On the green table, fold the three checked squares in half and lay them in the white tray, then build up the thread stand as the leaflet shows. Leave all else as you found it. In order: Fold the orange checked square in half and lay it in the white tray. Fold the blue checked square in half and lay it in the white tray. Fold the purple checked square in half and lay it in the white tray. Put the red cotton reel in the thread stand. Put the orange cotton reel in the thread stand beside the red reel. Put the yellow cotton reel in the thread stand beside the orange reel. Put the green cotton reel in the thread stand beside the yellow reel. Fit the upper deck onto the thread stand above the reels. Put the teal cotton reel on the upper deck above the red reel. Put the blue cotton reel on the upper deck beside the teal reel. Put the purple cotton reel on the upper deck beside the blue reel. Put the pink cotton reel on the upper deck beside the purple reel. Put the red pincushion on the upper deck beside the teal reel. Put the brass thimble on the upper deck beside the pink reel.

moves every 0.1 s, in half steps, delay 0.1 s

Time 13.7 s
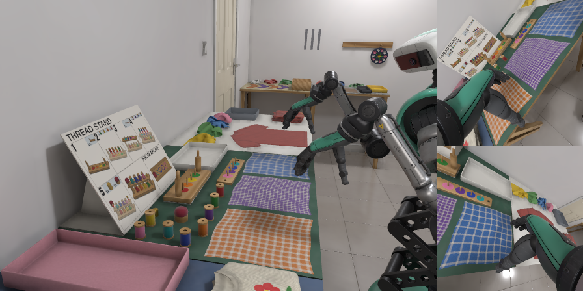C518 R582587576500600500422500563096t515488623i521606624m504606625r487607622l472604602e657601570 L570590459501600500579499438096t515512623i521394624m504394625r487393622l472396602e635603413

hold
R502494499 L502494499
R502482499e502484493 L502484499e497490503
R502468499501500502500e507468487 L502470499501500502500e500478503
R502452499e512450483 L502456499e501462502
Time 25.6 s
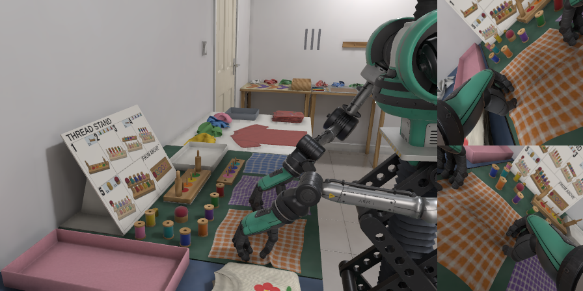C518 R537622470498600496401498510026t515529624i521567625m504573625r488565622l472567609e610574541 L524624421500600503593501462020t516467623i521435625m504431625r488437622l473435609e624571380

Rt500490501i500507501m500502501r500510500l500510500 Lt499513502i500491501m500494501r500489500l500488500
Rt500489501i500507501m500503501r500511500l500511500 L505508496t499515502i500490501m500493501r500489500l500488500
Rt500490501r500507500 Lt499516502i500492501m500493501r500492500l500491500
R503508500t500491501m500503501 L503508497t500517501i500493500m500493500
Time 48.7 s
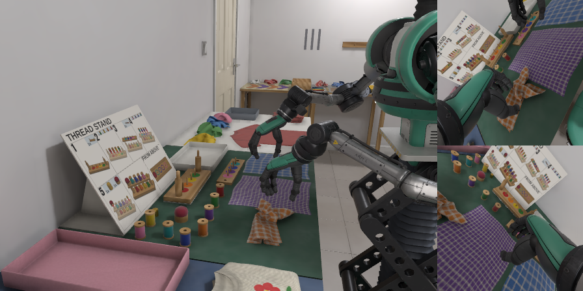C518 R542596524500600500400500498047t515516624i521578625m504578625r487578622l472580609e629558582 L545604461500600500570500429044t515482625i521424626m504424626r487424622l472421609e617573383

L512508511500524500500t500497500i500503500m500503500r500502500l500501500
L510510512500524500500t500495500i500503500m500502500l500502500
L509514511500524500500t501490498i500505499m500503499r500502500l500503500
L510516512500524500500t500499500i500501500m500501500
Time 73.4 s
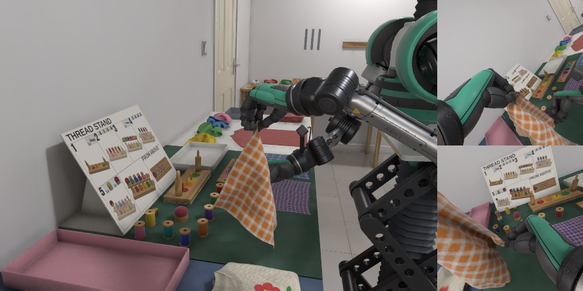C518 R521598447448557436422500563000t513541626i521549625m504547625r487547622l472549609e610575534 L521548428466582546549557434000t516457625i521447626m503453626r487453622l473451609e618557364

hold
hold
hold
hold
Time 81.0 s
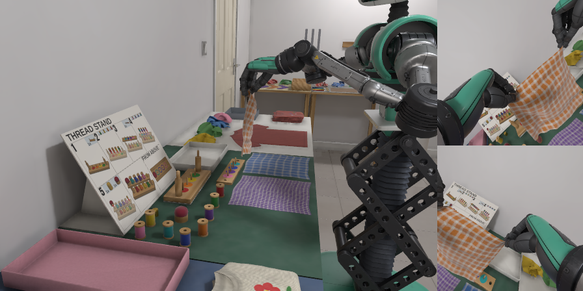C518 R535542570452586483412454512000t513542625i521549625m504547626r487547622l472549609e614539648 L525543518461588526573547451000t516457625i521446626m503453626r487453622l473451609e611540429

hold
hold
hold
hold
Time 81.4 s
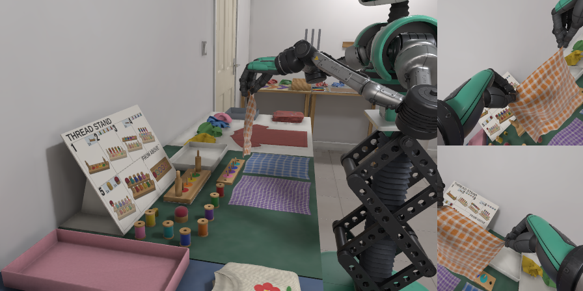C518 R534542569453587483412454512000t513542625i521549625m504547626r487547622l472549609e614539649 L524544517461588526573547451000t516457625i521446626m503453626r487453622l473451609e611540429

hold
hold
hold
hold
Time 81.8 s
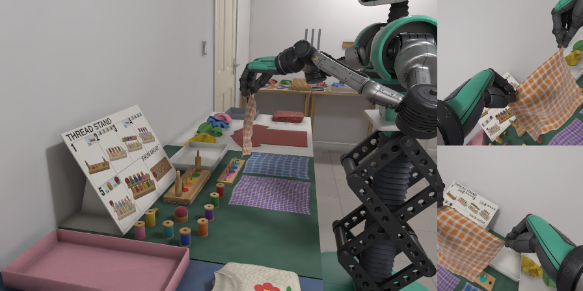C518 R534542569453587483412454512000t513542625i521549625m504547626r487547622l472549609e614539649 L524544517461588526573547451000t516457625i521446626m503453626r487453622l473451609e611540429

hold
hold
hold
hold
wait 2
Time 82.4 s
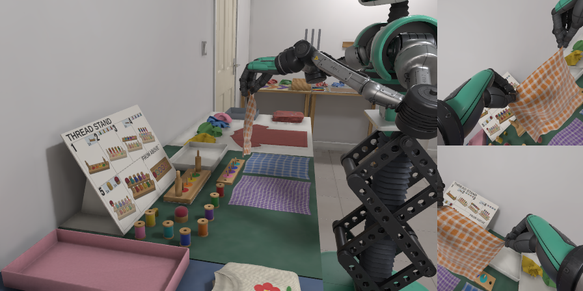C518 R534542569453587483412454512000t513542625i521549625m504547626r487547622l472549609e614539649 L524544517461588526573547451000t516457625i521446626m503453626r487453622l473451609e611540429

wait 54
R501498504 L501500504
R502494512 L502502512
R502492519 L502504519
R505490525503500500500 L505504525
R504490530 L504504530500498500500
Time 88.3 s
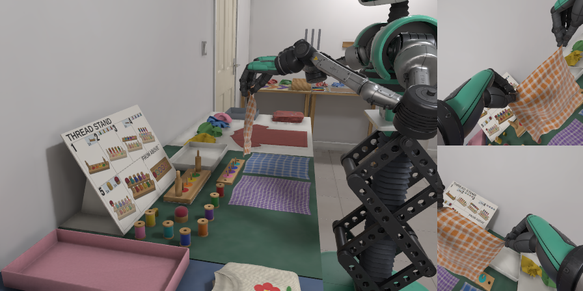C518 R535541571453586483412454512000t513542625i521549625m504547626r487547622l472549609e615538650 L525544519461588526573547451000t516457625i521446626m503453626r487453622l473451609e610540430

R503488536 L503506536
R503490542502500499500 L502508540
R501488546503500500500 L500512544
R499490547503502500500 L498512545500498500500
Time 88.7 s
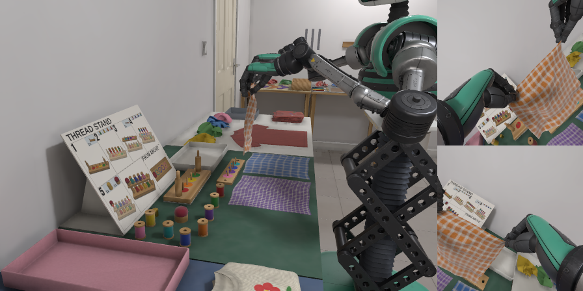C518 R535539578453587485412454511000t513542625i521549625m504547626r487547622l472549609e619537654 L525546526461588526574547452000t516457625i521446626m503453626r487453622l473451609e605544434

R497490547503502500500 L497512547
R494494543 L493510545
R491494543503500500500 L491512543500498500500
R488496543504500499500e521482519 L489512540
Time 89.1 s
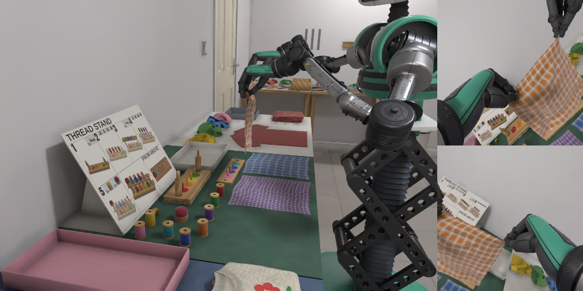C518 R535538587453587487412454511000t513542625i521549625m504547626r487547622l472549609e625535659 L524548535461588525574547452000t516457624i522446626m503453626r487453622l473451609e599551443

R487496541e520482518 L486512540
R485498538503500500500 L481512536
R481502536 L479514535
R478506536 L478514533
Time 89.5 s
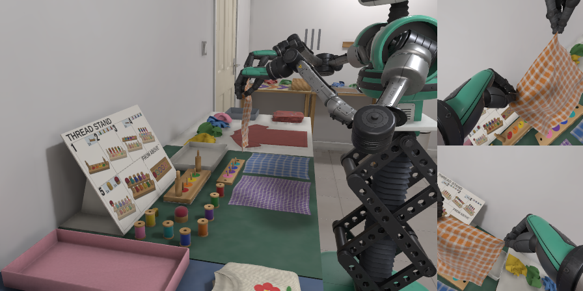C518 R532537595453587489412454510000t513542625i521549625m504547626r487547622l472549609e629532662 L522551544461589525575547453000t516456624i522446626m503453626r487453622l473451609e594556451

R476510537 L475514536
R476514537 L472514536501498502500
R475516539 L469516535
R472516536 L468516534
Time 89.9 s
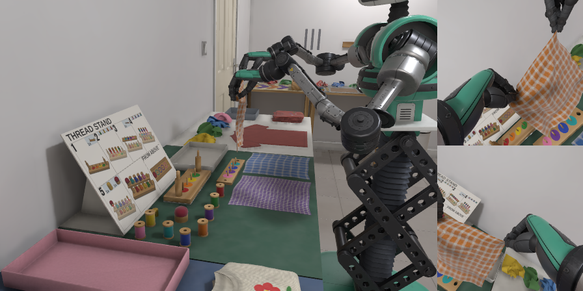C518 R527539602453588489412454510000t513542625i521549625m504547626r487547622l472549609e631532663 L517554551461588525575547453000t516456624i522446626m503453626r487453622l473451609e590559459

R471516534 L467514532
R470516532 L467512529
R468514531 L466510528
R465512526 L463510525
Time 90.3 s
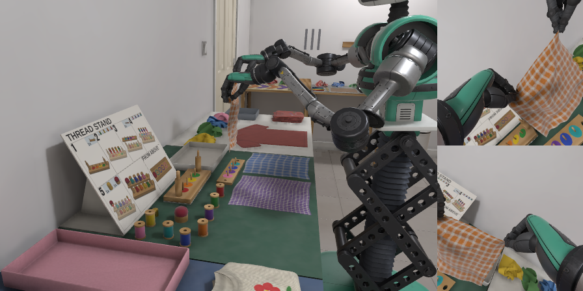C518 R522542609453587489412454509000t513542625i521549625m504547626r487547622l472549609e632532664 L511556558460588525575547453000t516456624i522446626m503453626r487453622l473451609e587560467

R462508523 L460508520
R460508517 L457508514
R459506513e476496489 L455508511
R459506510 L458506508
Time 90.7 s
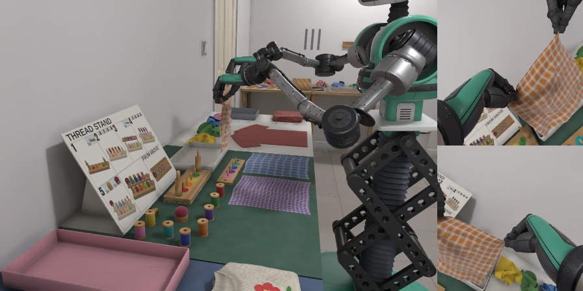C518 R514545614453588489412454509000t513542625i521549625m504547626r487547622l472549609e629533662 L503558563460588525575547453000t516456624i522446626m503453626r487453622l473451609e583559473

R462502508 L461504506
R468502505 L466502502
R474502503 L472502500
R481502502 L477500498
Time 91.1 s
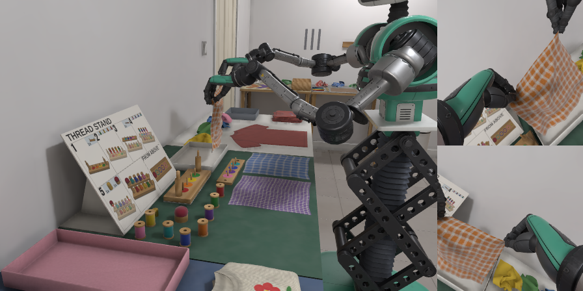C518 R507546616453588489412454510000t513542625i521549625m504547626r487547622l472549609e624532660 L496560565460588525575547453000t516456624i522446626m503453626r487453622l473451609e580558477

R486500501 L483500498
R491498502
hold
hold
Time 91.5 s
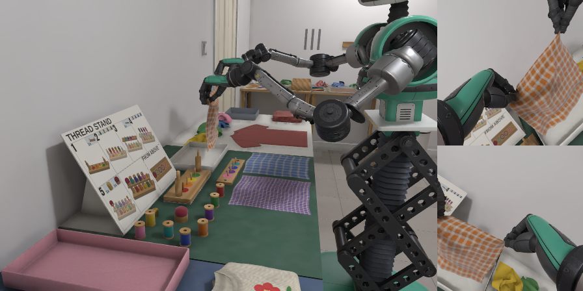C518 R503546616453588489412454510000t513542625i521549625m504547626r487547622l472549609e622532658 L492560565460588525575547453000t516456624i522446626m503453626r487453622l473451609e579557478

hold
hold
hold
hold
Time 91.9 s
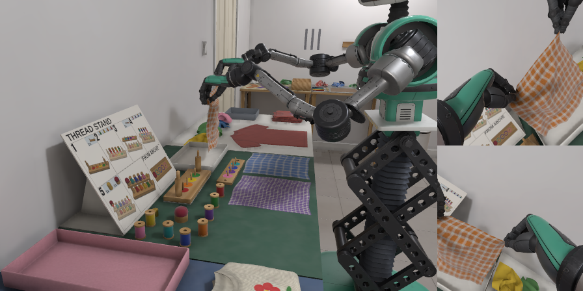C518 R503546616453587489412454510000t513542625i521549625m504547626r487547622l472549609e622532658 L492560565460588525575547453000t516456624i522446626m503453626r487453622l473451609e579557478

hold
hold
hold
hold
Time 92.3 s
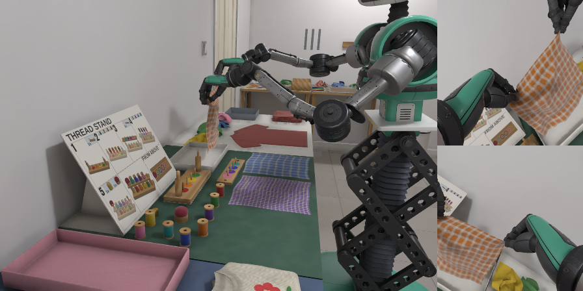C518 R503546616453587489412454510000t513542625i521549625m504547626r487547622l472549609e622532658 L492560565460588525575547453000t516456624i522446626m503453626r487453622l473451609e579557478

hold
hold
R500508500e499528493 L500510500e501512504
R500526500e496570483 L500528500e506538513
R500548500e494602474 L499548498499500498500e508564519
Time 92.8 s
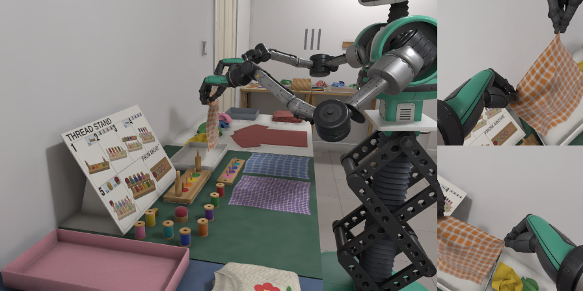C518 R503546616453587489412453510000t513542625i521549625m504547626r487547622l472549609e622534658 L492560565460588525575547453000t516456624i522446626m503453626r487453622l473451609e579557479

R498554501e493608472 L497554500e508574522
R498546501e491600474 L497546500e505570519
R500530500e488590476 L500532500e501564517
Re490566475 L503510497e503544516
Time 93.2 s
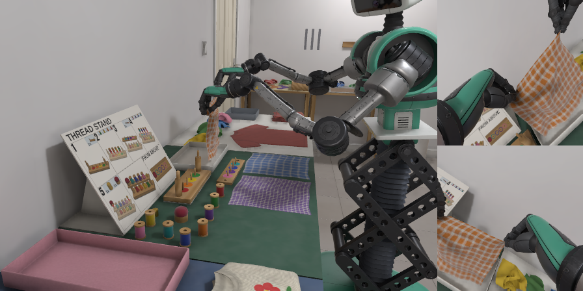C518 R503557616453588489412454510000t513543625i521549625m504547626r487547622l472549609e621554652 L492570565461589525575546453000t516456624i522446626m503453626r487453622l473451609e581571482

R503498500 L502498499500500503500
R503490500
L502500499
hold
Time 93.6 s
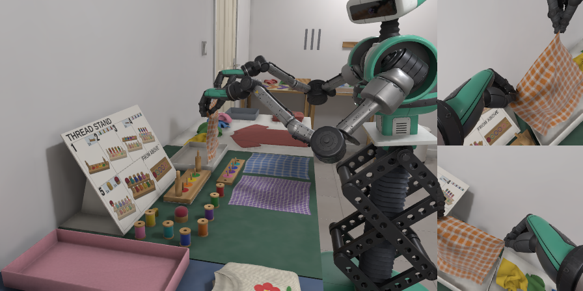C518 R503558616453587489412454510000t513543625i521549625m504547626r487547622l472549609e619562649 L492571565460588525575547453000t516456624i522446626m503453626r487453622l473451609e581576485

hold
hold
hold
hold
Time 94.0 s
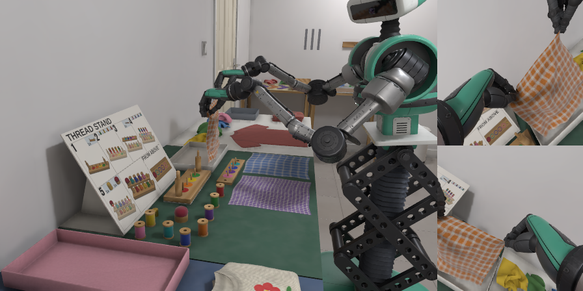C518 R503558616453588489412454510000t513543625i521549625m504547626r487547622l472549609e619563649 L492572565460588525575547453000t516456624i522446626m503453626r487453622l473451609e581576485

hold
hold
hold
hold
R498502501 L497506500
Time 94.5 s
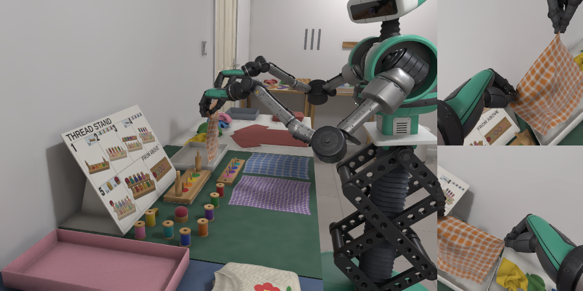C518 R503558616453588489412454510000t513543625i521549625m504547626r487547622l472549609e619563649 L492572565460588525575547453000t516456624i522446626m503453626r487453622l473451609e581576485

R496508501 L496512501
R493514501 L490520503
R490518503501500502500 L485526504
R485524504 L481532505
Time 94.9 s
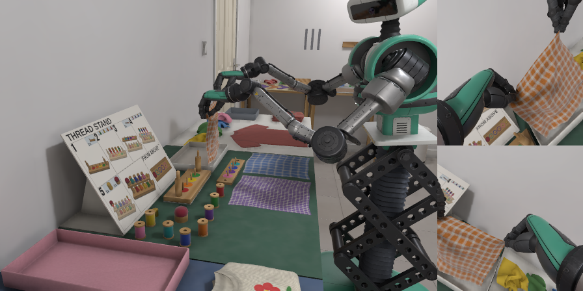C518 R503560616453588489412454510000t513543625i521549625m504547626r487547622l472549609e619563649 L491574565460588525575547453000t516456624i522446626m503453626r487453622l473451609e582576485

R479530506 L477536506
R475532507 L469536507
R471532508 L465534508502498499500
R466532509 L465534508
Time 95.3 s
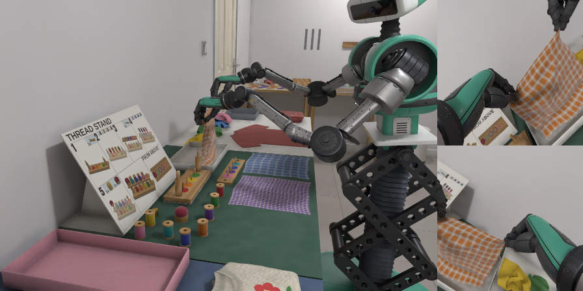C518 R499565617453587489412453509000t513543625i521549625m504547626r487547622l472549609e618564647 L486581566460588525575547453000t516456624i522446626m503453626r487453622l473451609e581576487

R465532511 L465534508
R463532512 L464532509
R462532510 L462530508
R462532510 L462532508
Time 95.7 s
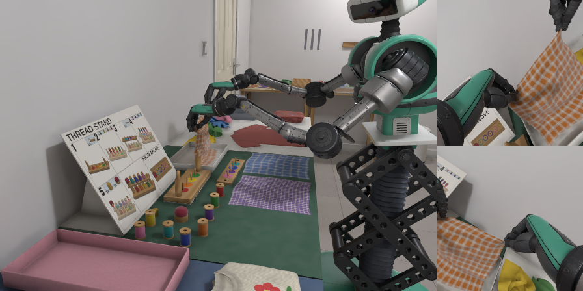C518 R492572619453587489412454509000t513543625i521549625m504547626r487547622l472549609e615564644 L479587568461589525575547454000t516456624i522446626m503453626r487453622l473451609e579575491

R462532510 L462532508
R465532511 L462534508
R465530511501502502500 L465532508
R466532509 L465532508
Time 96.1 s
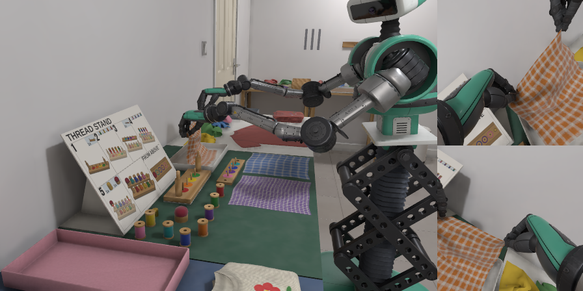C518 R484579621453588489412454509000t513543625i521549625m504547626r487547622l472549609e610563640 L472594570461589525575546453000t516456624i522446626m503453626r487453622l473451609e576571496

R465532511 L465532508
R466530512 L465532508
R468530511 L466532509
R472526510 L469528507
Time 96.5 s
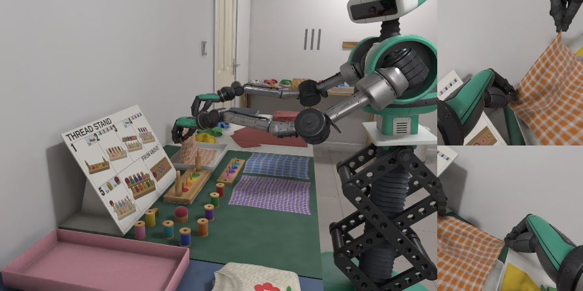C518 R477586623453588490412454510000t513543625i521549625m504547626r487547622l472549609e605561635 L465600572461589525575546453000t516456624i522446626m503453626r487453622l473451609e572566502

R476522509 L475522505
R482516507 L481516502
R487510506 L486512501
hold
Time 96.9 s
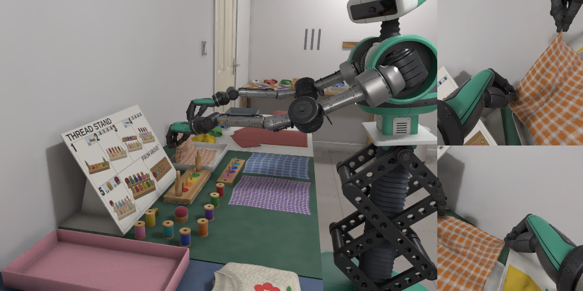C518 R472591624453587489412453510000t513543625i521549625m504547626r487547622l472549609e601558630 L460605573461588525575547453000t516456624i522446626m503453626r487453622l473451609e569558509

hold
hold
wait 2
R503498500 L503500497
R509500498500500497500 L506500498497500500500
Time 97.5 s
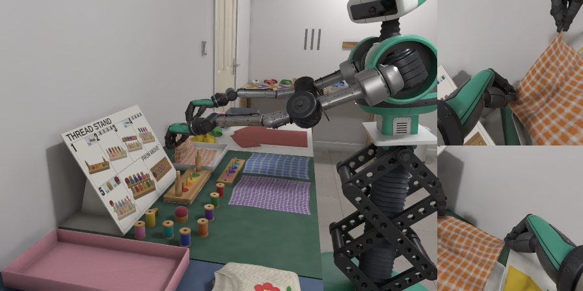C518 R471591624452587490412453510000t513543625i521549625m504547626r487547622l472549609e600557629 L459606573461588525575547453000t516456624i522446626m503453626r487453622l473451609e568556511

R516502497499500496500 L510502497497500497500
R522504498499500496500 L513500497497500497500
R527508499501498494500 L517500496496500495500
R530508496499498493500 L521502494495500494500
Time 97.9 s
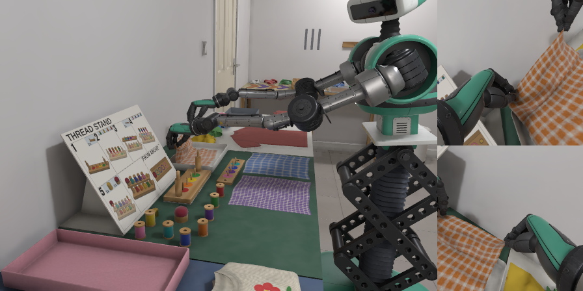C518 R474592624454588489411455510000t513543625i521549625m504547626r487547622l472549609e602559631 L461606573462589524576545453000t516456624i522446626m503453626r487453622l473451609e569559509

R532510495500498490500 L523502494495500494500
R533512493500500490500 L525504493495500494500
R535514495500498490500 L526504494495500494500
R535516495500498490500 L525504493494500492500
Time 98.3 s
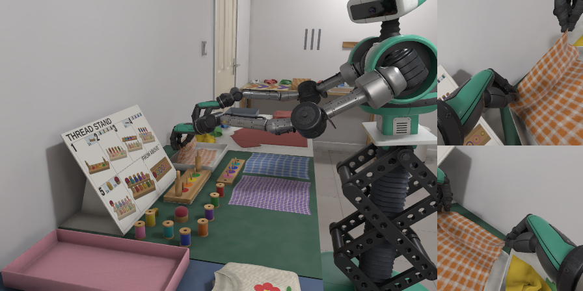C518 R480595622460591489409460509000t513543625i521549625m504547626r487547622l472549609e606562634 L465607572466591521577540451000t516456624i522446626m503453626r487453622l473451609e571563505

R535516495500498490500 L525508493495500491500
R533518493500498490500 L525508495495500491500
R532520495500498490500 L526512494495500491500
R530520496500498490500 L526510494494500492500
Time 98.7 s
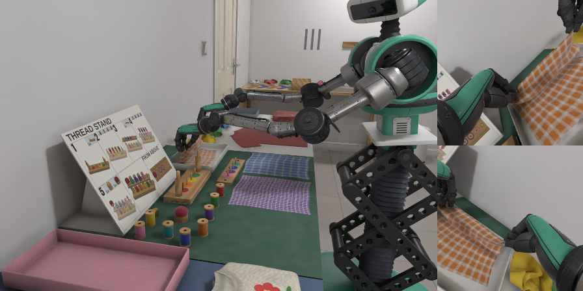C518 R486598621466593488406466508000t513543625i521549625m504547626r487547622l472549609e610565637 L471608571471594518580534450000t516456624i522446626m503453626r487453622l473451609e573567502

R530522496500498490500 L525512493492500491500
R530522496498498488500 L523512494494500489500
R530522496500498487500 L523512494494500489500
R527524496500498487500 L525512495494500489500
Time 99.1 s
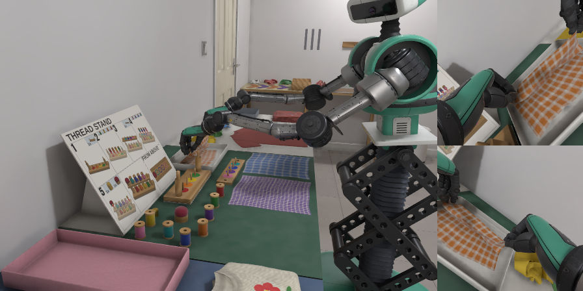C518 R492603620472595488404473507000t513543625i521549625m504547626r487547622l472549609e613567639 L476611569476596514582527449000t516456624i522446626m503453626r487453622l473451609e574569500

R525524495500498487500 L525514495492500491500
R526526497500498487500 L522516495492500491500
R526526497500498487500 L522516495494500489500
R523526497498500488500 L521514494494500489500
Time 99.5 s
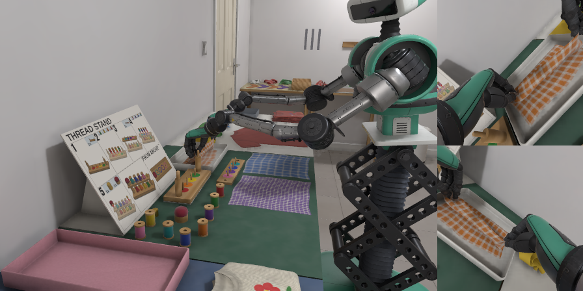C518 R498608619480597487402481506000t513543625i521549625m504547626r487547622l472549609e615568639 L481613569483598510583520448000t517455624i522446626m503453626r487453622l473451609e575570499

R519522498500500490500 L519512495494500492500
R516520497501498492500 L515510496494500492500
R512514498501498494500 L510508497
R508512501499500496500 L506506498497500497500
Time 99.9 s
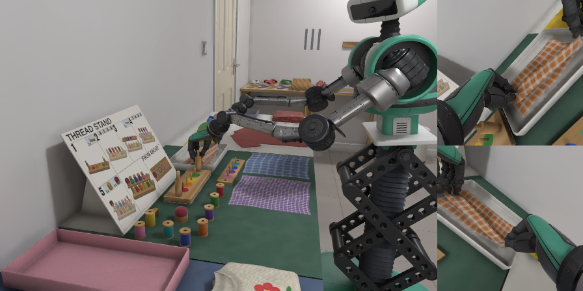C518 R502613618487598487401488506000t513543625i521550625m504547626r487547622l472549609e616569640 L485616568489599506584513447000t517455624i522446626m503453626r487453622l473451609e576571498

hold
L502500499499500498500
hold
hold
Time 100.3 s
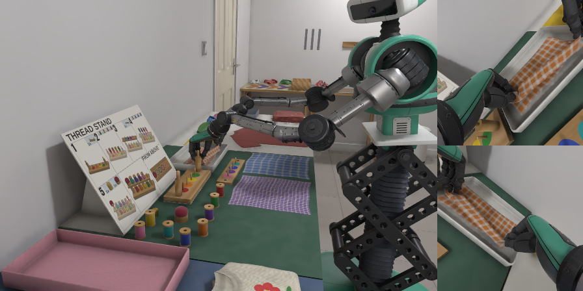C518 R503614618489598486401490506000t514543625i521550625m504547626r487547622l472549609e616569640 L485617567491599505584511447000t517455624i522446626m503453626r487453622l473451609e576571498

hold
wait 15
R503498500 L499498498500504500500
R503496500500498500500 L499494498500506500500
R503492500 L499490498500510500500
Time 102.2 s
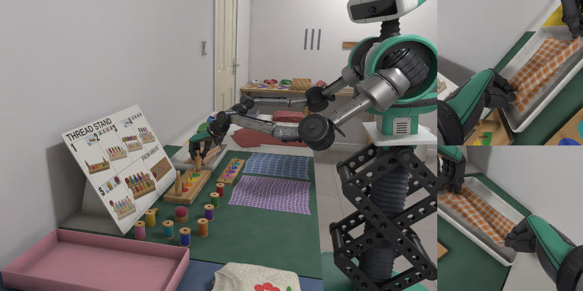C518 R503614618489598487401490506000t514543625i521550625m504547626r487547622l472549609e616569640 L485617567491599505583510446000t517455624i522446626m503453626r487453622l473451609e576571499

R503490500501498502500 L500488497499514498500
R503488500 L500486497499520498500
R506488501500498503500 L499484498499524498500
R506488501 L499484498499526498500
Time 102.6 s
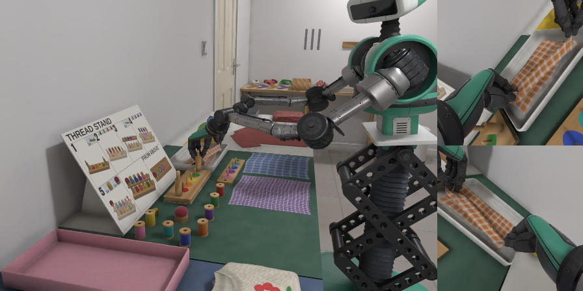C518 R504612618488598487401489504000t514543625i521550625m504547626r487547622l472549609e617569640 L485615567492600505577509437000t517455624i522446626m503453626r487453622l473451609e574569498

R506490501500496503500e506494513 L497484500499526498500
R506490501 L499486498499526498500
R507492502501498502500 L499490498499526498500
R506494501501498502500 L499492498499526498500
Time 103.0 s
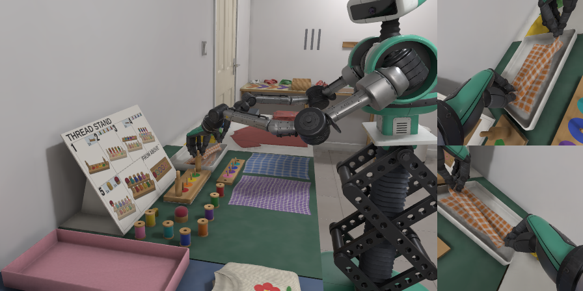C518 R505610618487598486401487503000t514543625i521549625m504547626r487547622l472549609e618568643 L485612567495600506565508425000t516455624i522446626m503453626r487453622l473451609e572566498

R507496502 L499494498499526498500
R507498502500498503500 L500496500499526498500
R508500504 L500498500496526498500
R508500504498498501500 L500498497494526499500
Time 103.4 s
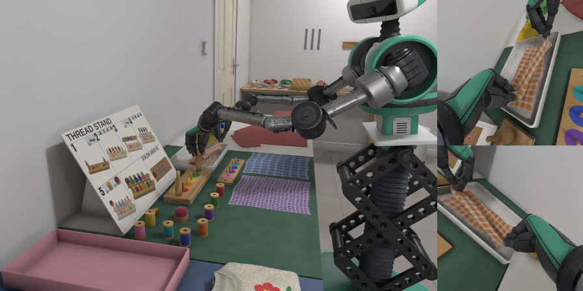C518 R506610618486598487401486501000t514543625i521550625m504547626r487547622l472549609e619568644 L485612567497600506551507414000t516455624i522446626m503453626r487453622l473451609e569562500

R507498502500498500500 L500498497494526499500
R507500502501498502500 L502500496496526498500
R507500502501498502500 L502500496496526498500
R508500504500498503500 L502498496497524500500
